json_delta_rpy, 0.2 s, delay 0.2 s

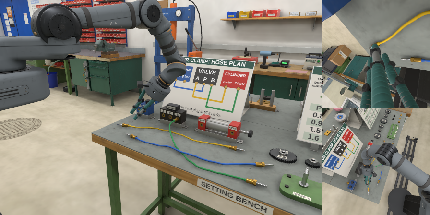R 542 -42 919, -18 61 -77, 23 -74 -64, 25. Camera -158 -671 1283, 77 54 -34, 57 -82 0

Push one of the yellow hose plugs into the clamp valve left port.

{"arm": {"rotation": {"roll": 0.1, "pitch": 0.0, "yaw": 0.1}}}
